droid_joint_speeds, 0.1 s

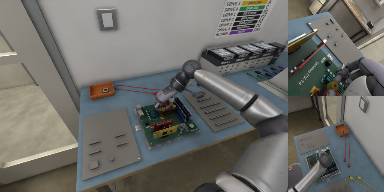R joints 155 87 35 102 127 81 118, 405 -302 59, 0 0 -100, 26 97 0, 7, tips 14 25 90, 15 52 93, 5 37 53, -9 36 47. Torso joints 652. Base. Head -30 42. Camera 122 -44 476, 64 -37 -67, -50 -87 0

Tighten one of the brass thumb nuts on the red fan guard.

[-0.53, -0.69, 0.08, -0.49, 0.62, 0.53, -1.57, 0.85, 0.000, 0.020, -0.001, -0.011, 0.019, -0.011, 0.000, -0.010, 0.041, 0.000, -0.010, 0.041, -0.001, 0.000, 0.000, 0.00, 0.00, 0.00]
